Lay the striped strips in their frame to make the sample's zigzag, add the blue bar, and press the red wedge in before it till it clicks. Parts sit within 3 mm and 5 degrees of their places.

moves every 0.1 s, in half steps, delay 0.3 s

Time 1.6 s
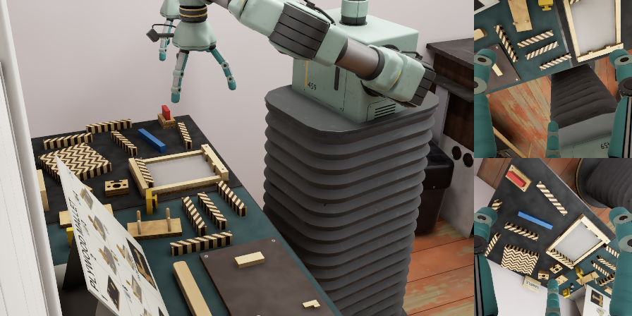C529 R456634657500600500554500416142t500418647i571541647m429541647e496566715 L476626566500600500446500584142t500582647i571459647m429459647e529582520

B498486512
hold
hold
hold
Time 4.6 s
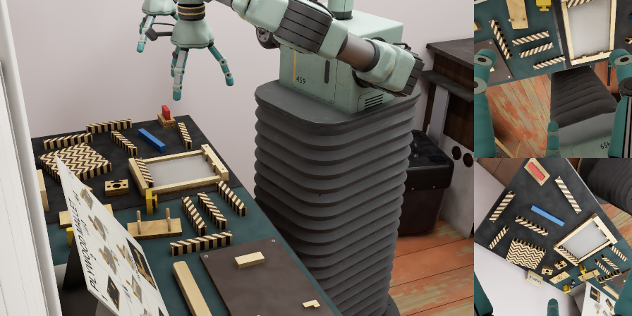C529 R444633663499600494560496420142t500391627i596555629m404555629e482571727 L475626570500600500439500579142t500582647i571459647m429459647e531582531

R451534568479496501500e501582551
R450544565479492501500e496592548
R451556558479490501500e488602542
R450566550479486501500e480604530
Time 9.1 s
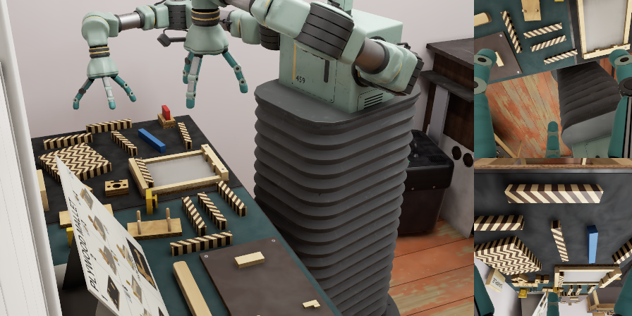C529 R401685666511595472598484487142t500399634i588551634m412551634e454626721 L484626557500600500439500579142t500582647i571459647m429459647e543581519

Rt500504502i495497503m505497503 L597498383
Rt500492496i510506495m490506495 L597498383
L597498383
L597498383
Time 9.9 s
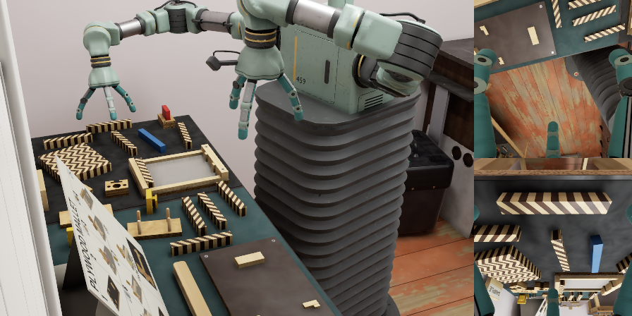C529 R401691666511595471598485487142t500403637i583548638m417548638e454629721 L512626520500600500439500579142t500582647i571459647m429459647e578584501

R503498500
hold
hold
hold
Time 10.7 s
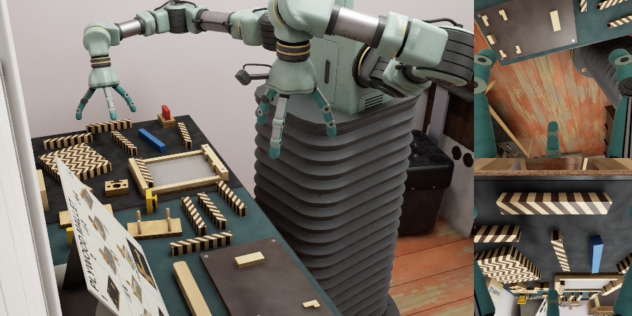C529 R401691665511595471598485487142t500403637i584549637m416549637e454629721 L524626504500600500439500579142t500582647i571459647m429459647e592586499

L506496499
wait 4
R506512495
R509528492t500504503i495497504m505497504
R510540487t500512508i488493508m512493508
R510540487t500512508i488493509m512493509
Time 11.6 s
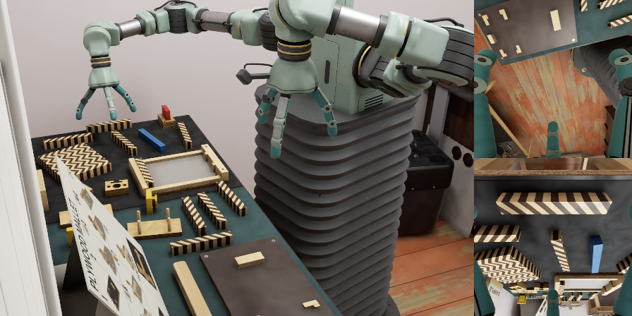C529 R401691666511595471598485487142t500403637i584549637m416549637e454629721 L525626504500600500439500579142t500582647i571459647m429459647e593586499

R507530490t500511507i489494506m511494506
Rt500501501i501500500m510494503
R505506496498500499500t500500499i495495502m502498500
Rt500504501i490491505m504498502
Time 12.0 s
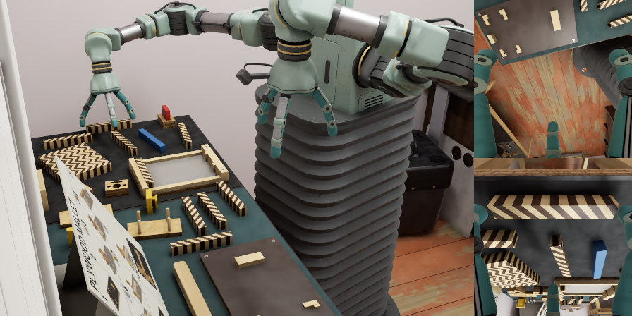C529 R402696664511595472598485487142t500412643i576544643m425544644e453630720 L525626504500600500439500579142t500582647i571459647m429459647e593586499

Rt500509503i486489506m507496503
hold
Rt500514505i485487507m509495503
Ri487486507
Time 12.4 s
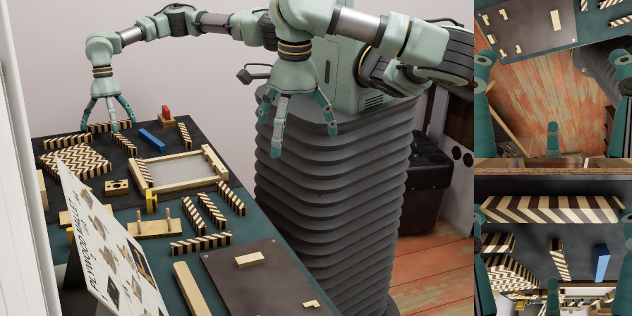C529 R402698663511595471598485487142t500410642i575545643m432539647e453631720 L525626504500600500439500579142t500582647i571459647m429459647e593586499

Rt500512505
hold
R503496500
R503474500t499512505i488484507
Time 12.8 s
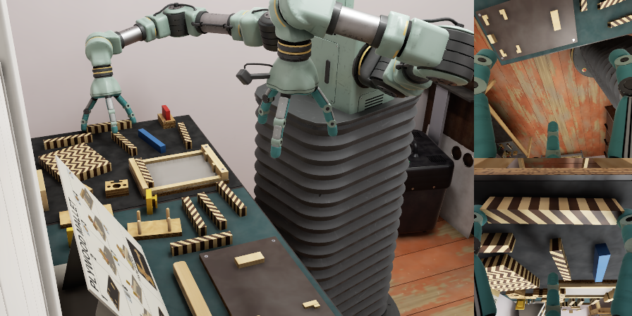C529 R402698663511595471598485487142t500412643i573546644m441534650e453631720 L525626504500600500439500579142t500582647i571459647m429459647e593586499

R506448495500496500500
R523418480498478499500t499512505i489484506
R544402458497458500500 L504498501
R568412431497442500500e481472473
R586436407497432500500t499513505i490483506e473478459
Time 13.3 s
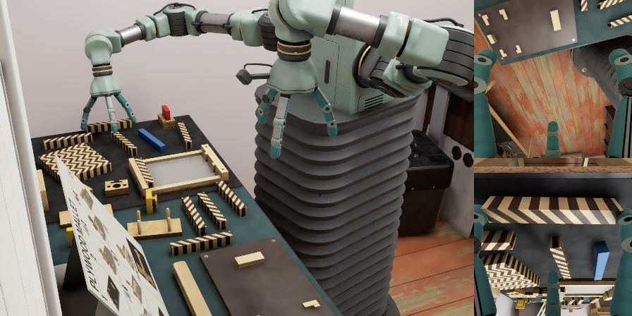C529 R402696663512595471598484488142t500412643i573546645m443533651e453630720 L525626504500600500439500579142t500582647i571459647m429459647e593586499

R595462392497428500500t499513504i491483505
R599482384498426499500t499513504
R599490384497426498500t499513505
R599494384497426498500t499513505i489484506
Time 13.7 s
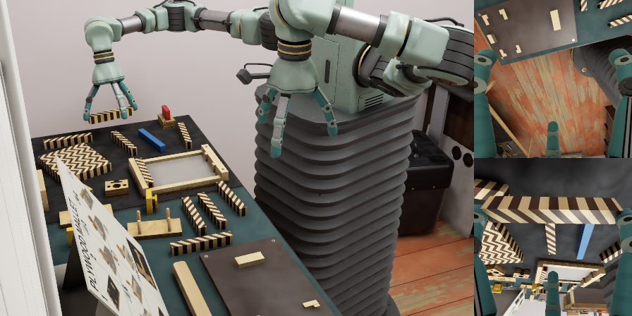C529 R410683655518595474598484512142t500411643i573546645m443533651e452626718 L525626504500600500439500579142t500582647i571459647m429459647e593585499

R597496386496428499500t498513505
R596496387496428499500t498513505
R593496388496426499500t498513505
R591496388496426499500t498513505
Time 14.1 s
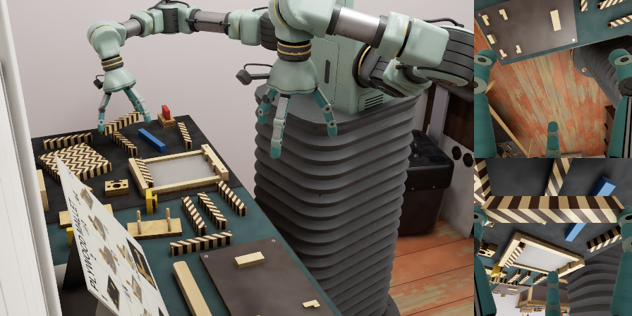C529 R424681637528594482586484549142t500412643i575545644m443533651e446626708 L525626504500600500439500579142t500582647i571459647m429459647e593586499

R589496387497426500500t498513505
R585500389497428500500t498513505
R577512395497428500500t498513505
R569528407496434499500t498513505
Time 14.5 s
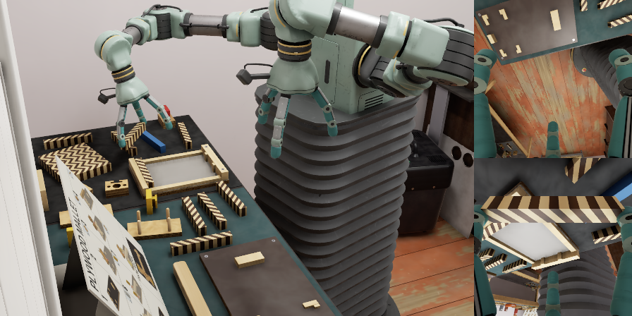C529 R438681620533594492561485578142t500412643i575545644m443533651e440626692 L525626504500600500439500579142t500582647i571459647m429459647e593586499

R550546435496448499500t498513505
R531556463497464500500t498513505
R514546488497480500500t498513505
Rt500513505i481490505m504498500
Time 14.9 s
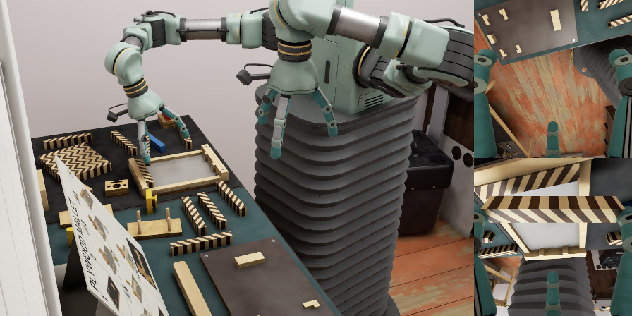C529 R450682604534594504528486595142t500412643i575545644m443533651e437626672 L525626504500600500439500579142t500582647i571459647m429459647e593586499

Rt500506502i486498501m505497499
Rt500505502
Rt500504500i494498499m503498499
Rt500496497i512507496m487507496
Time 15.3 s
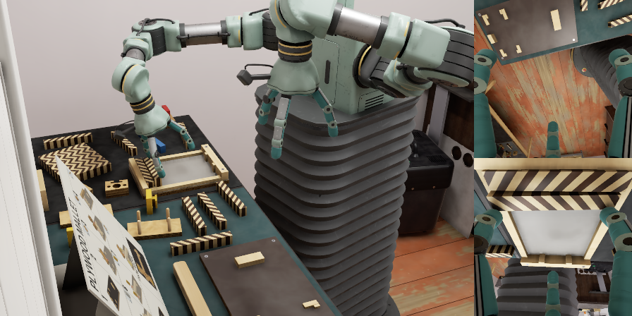C529 R453689599533594508513487598125t500424648i563534650m444533651e437628665 L525626504500600500439500579142t500582647i571459647m429459647e593586499

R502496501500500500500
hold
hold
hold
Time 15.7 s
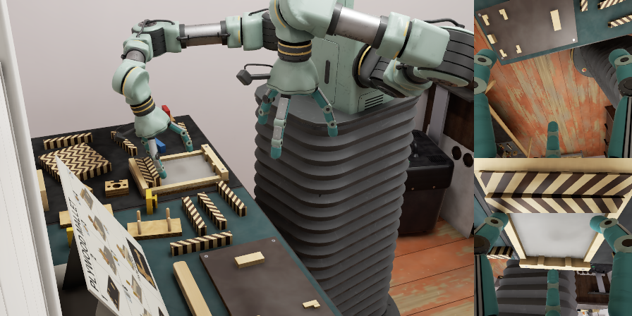C529 R453690599533594508512488599114t500429649i554531649m446531649e437629665 L525626504500600500439500579142t500582647i571459647m429459647e593586499

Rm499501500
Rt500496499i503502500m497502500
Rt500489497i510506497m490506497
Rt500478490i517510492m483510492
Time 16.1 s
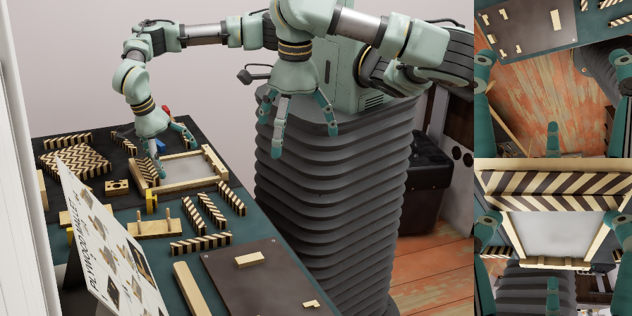C529 R453690599533594508512488598134t500425647i565538647m435537646e437629665 L525626504500600500439500579142t500582647i571459647m429459647e593586499

Rt500474485i518510489m484509490
Rt500484489i511506492m490506493
Rt500497497i504502496
Rt500503502i501500499
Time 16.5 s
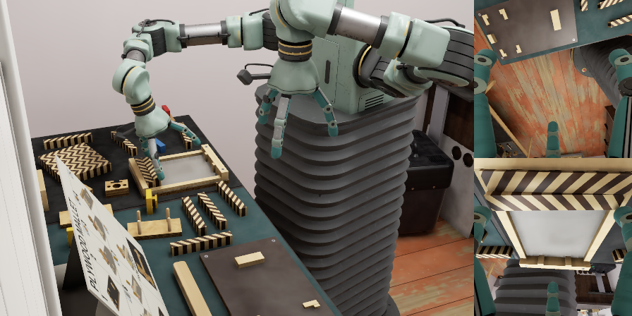C529 R453690599533594508512488599142t500409641i577545642m423545642e437629665 L525626504500600500439500579142t500582647i571459647m429459647e593586499

Rt500504503
hold
hold
hold
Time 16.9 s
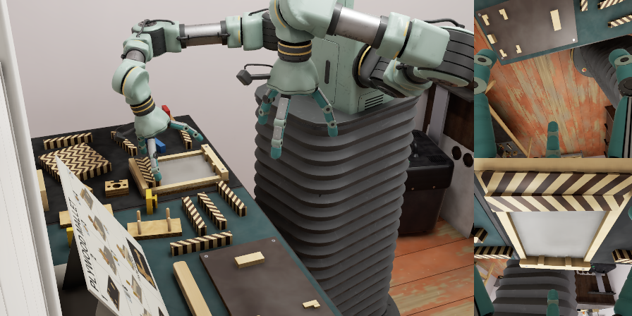C529 R453690599533594508512488598142t500401635i584549636m416549637e437629665 L525626504500600500439500579142t500582647i571459647m429459647e593586499

hold
R500500503
R499500504
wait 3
R493502502498500503500
R487506500495500506500
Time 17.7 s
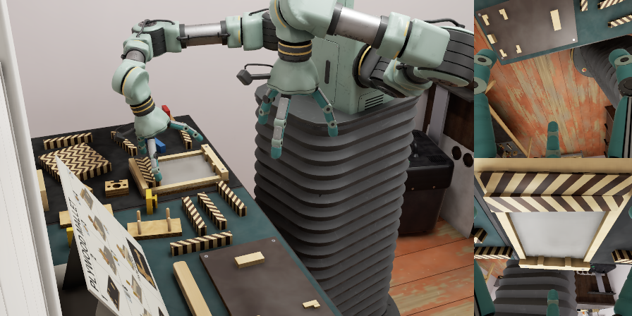C529 R453691599533594508512488598142t500403636i585549636m416549637e437629665 L525626504500600500439500579142t500582647i571459647m429459647e593586499

R489514502495500506500
R496518502
R502516504
R503510502499500502500
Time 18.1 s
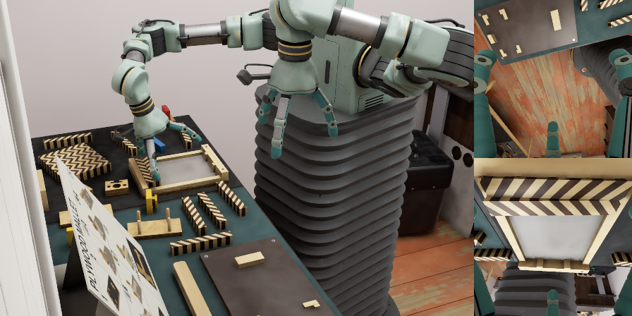C529 R452691599532595507512489599142t500403636i585549636m416549637e437629665 L525626504500600500439500579142t500582647i571459647m429459647e593586499

R503504502
Rt500503503i497498503m504498503
Rt500511508i490495508m511494508
Rt500511508i490494508
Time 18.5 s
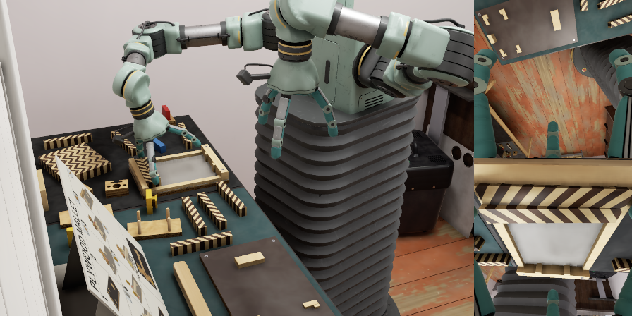C529 R452694599530595506512490599142t500403636i585549636m416549637e437631666 L525626504500600500439500579142t500582647i571459647m429459647e593586499

Rt500512507i489494508m510494507
Rt500503501i500499500m510494504
Rt500499499i497498502m500499500
Rt500502500i492494504m502499501
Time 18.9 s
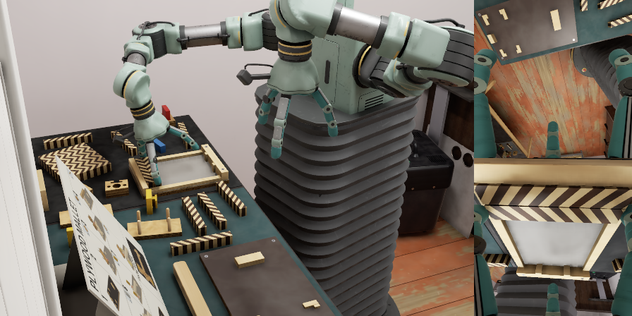C529 R452694599530595506512490599142t500412643i577545643m425544644e437631666 L525626504500600500439500579142t500582647i571459647m429459647e593586499

Rt500507502i487491506m505497502
Rt500510504i486491506m510495504
Rt500510504i489491505
Rt500514506i489488506m508495503
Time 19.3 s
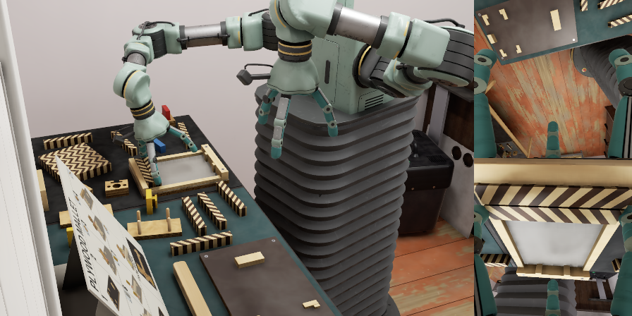C529 R452694599530595506512490599142t500411643i575545644m429541646e437631666 L525626504500600500439500579142t500582647i571459647m429459647e593586499

Ri490487505
hold
hold
R503484502t499513504i491486505
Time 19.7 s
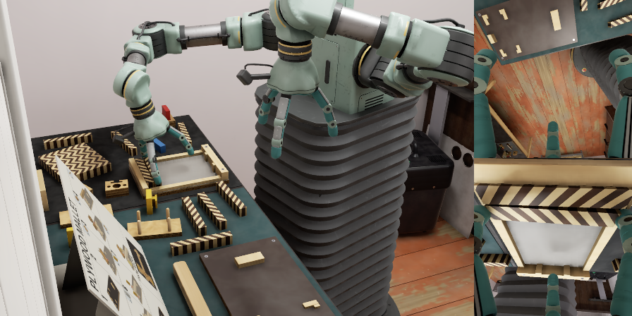C529 R452694599530595505512491599142t500413644i572545645m440535650e437631666 L525626504500600500439500579142t500582647i571459647m429459647e593586499

R503468502
R506460502505500496500t500511504i486488506m501500500
R512462501505498494500t500506502
R511482498505498494500
R510504497t500506502i486489503m505497500
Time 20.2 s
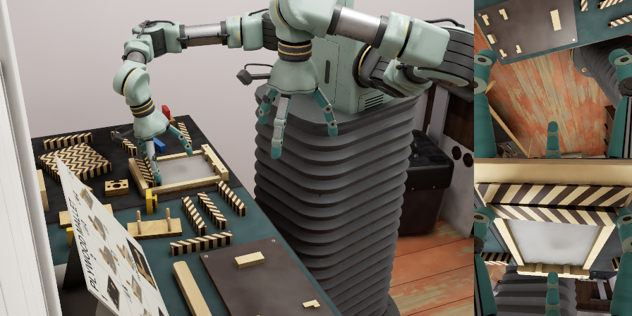C529 R451692600530595505513491599137t500419646i571543646m442533651e437630667 L525626504500600500439500579142t500582647i571459647m429459647e593586499

R507514498t500506502
hold
hold
hold
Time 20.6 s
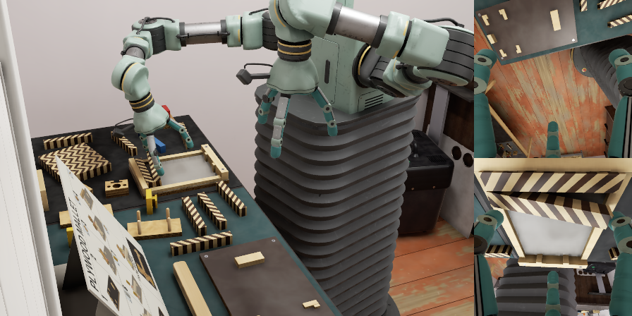C529 R452689600532594508513488598128t500426649i565543648m444533651e437628666 L525626504500600500439500579142t500582647i571459647m429459647e593586499

Rt500494497i502497499m487507496
R503496500500500500500i502496499
Rt500495497
Ri499493501
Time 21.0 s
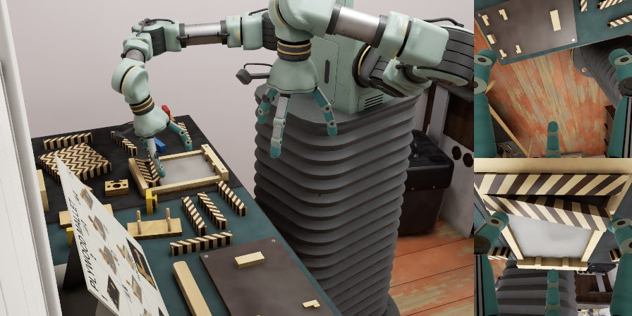C529 R452690601533594508513487598121t500431650i562543647m447530651e437629666 L525626504500600500439500579142t500582647i571459647m429459647e593586499

Ri498492501
R502498501i498491502
Ri497491502
Rt500494500i501494503m495503500
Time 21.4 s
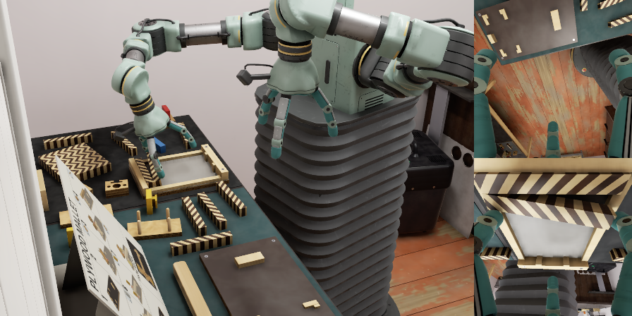C529 R453690600533594509513486598136t500425647i567543645m435537647e437629665 L525626504500600500439500579142t500582647i571459647m429459647e593586499

Rt500486496i509500499m488507496
Rt500475487i516506492m482510490
Ri515508489
Rt500491494i509508492m492505493
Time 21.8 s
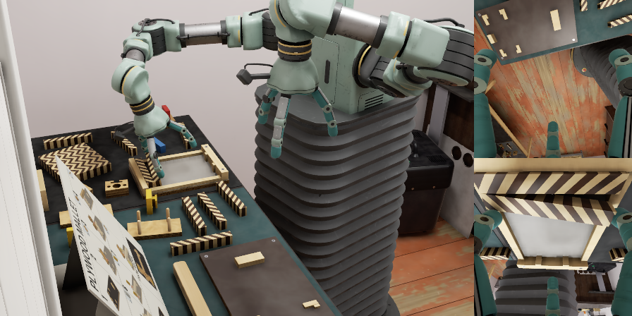C529 R453690601533594509513486598140t500424647i571539645m433538647e437629666 L525626504500600500439500579142t500582647i571459647m429459647e593586499

Rt500500499i502505497
Rt500502502i498503500
Rt500502501
hold
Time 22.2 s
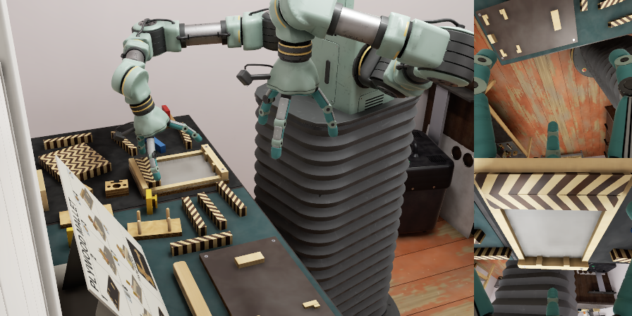C529 R453690600533594509513487598142t500400635i586546636m417548638e437629665 L525626504500600500439500579142t500582647i571459647m429459647e593586499

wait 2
R496504495502500507500
R493512490503498512500
R494522491503498512500
R501526496
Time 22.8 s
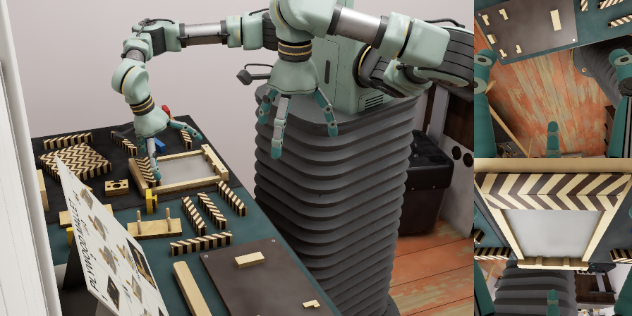C529 R453690600533594508513487598142t500403636i585549636m416548637e437629666 L525626504500600500439500579142t500582647i571459647m429459647e593586499

R504522501
hold
hold
Rt500503502i497498503m502499502
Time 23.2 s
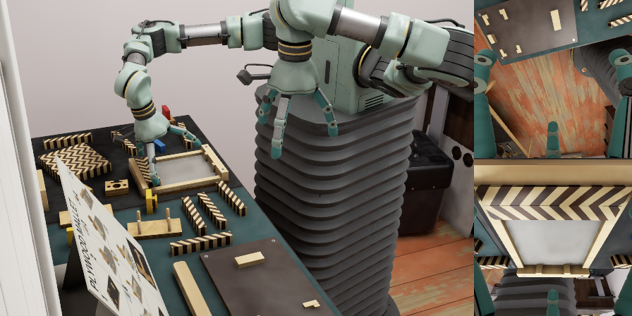C529 R452694599528596510513486598142t500403636i585549636m416548637e437629663 L525626504500600500439500579142t500582647i571459647m429459647e593586499

Rt500511507i490494508m509495507
Rt500510507i490494508m509495507
Rt500509506i489493507m510494507
Rt500497499i499499500m509495505
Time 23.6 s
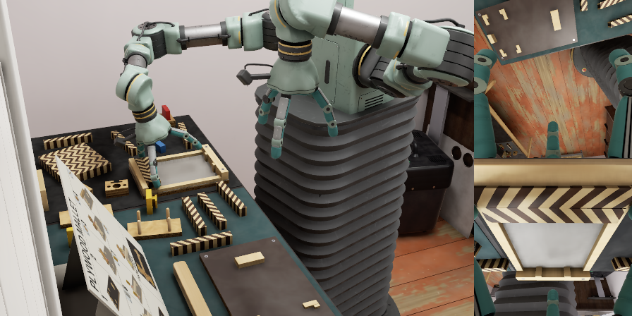C529 R452695599527596510513486598142t500404638i583548638m417548637e438630663 L525626504500600500439500579142t500582647i571459647m429459647e593586499

Rt500495497m509495503
Rt500501500i498497502m499500500
Rt500506503i492495505m501499501
Rt500509504i487492506m506497502
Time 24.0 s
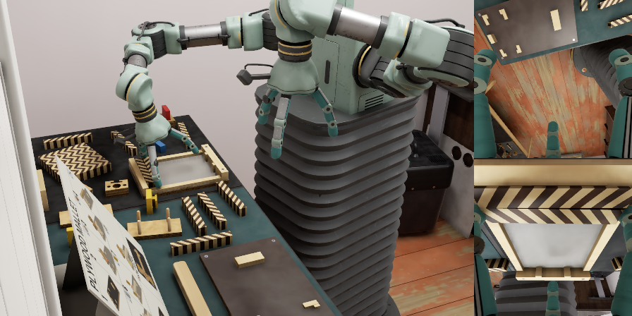C529 R452695599527596510513486598142t500409642i576545643m429541646e438630663 L525626504500600500439500579142t500582647i571459647m429459647e593586499

Rt500509504i486491506m510495504
Rt500512505i486489507m510494504
Rt500512505i488487506m507496503
Ri489486506m505497502
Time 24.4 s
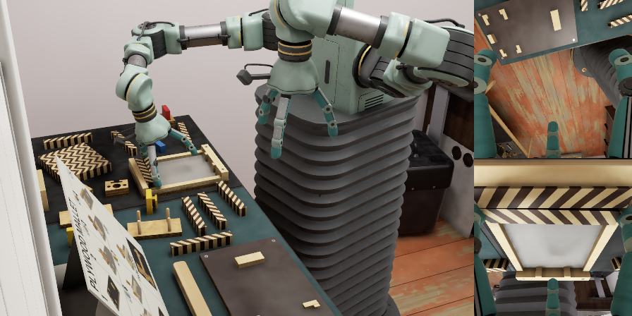C529 R452695599527596510513486598142t500411642i573545644m433539647e438630663 L525626504500600500439500579142t500582647i571459647m429459647e593586499

hold
hold
Ri490484505
hold
hold
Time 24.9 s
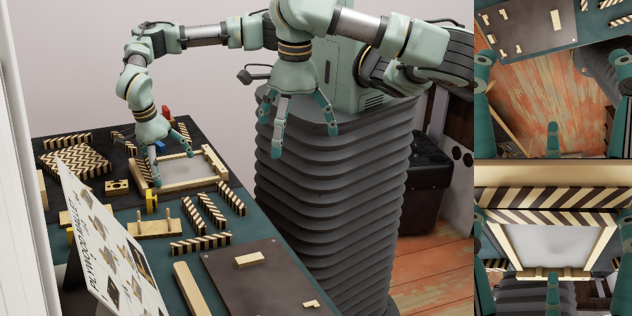C529 R452695599527596510513486598142t500412643i572546645m442533651e438630663 L525626504500600500439500579142t500582647i571459647m429459647e593586499

R500496503501496498500
R499494504500492497500
R498494503
Rt499509504i492489505
R497498500t500503501i498496502
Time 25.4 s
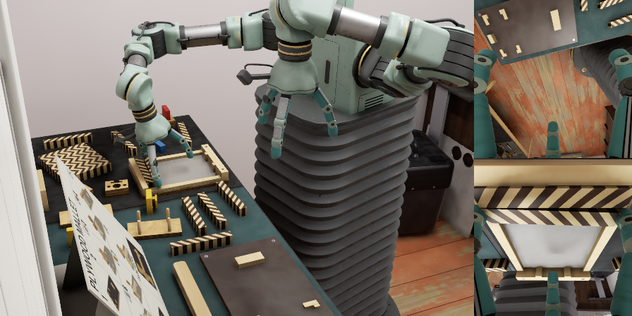C529 R452695599527596510513486598142t500411643i572545645m442533651e437630663 L525626504500600500439500579142t500582647i571459647m429459647e593586499

R497500500500498500500t500499500i501500500m499500500
R497500500t500498499i501501499m498501500
Rt500497498i502501498m496502499
Rt500496498i503501497m496503499
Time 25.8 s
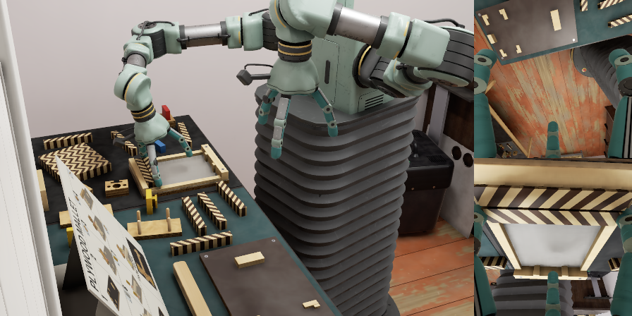C529 R451695599528595511510486599142t500411643i573546644m442533651e437630663 L525626504500600500439500579142t500582647i571459647m429459647e593586499

Rt500491493i512504491m483510491
Rt500495496i510503494m481511490
Rt500499498i505500497m484509490
Rt500502501i500498501m490506494
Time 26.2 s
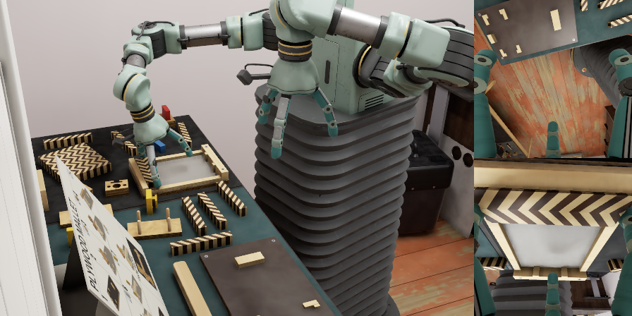C529 R451695599528595511509486599142t500407641i575547643m439535651e438630663 L525626504500600500439500579142t500582647i571459647m429459647e593586499

Rt500502501
Rm497502498
hold
hold
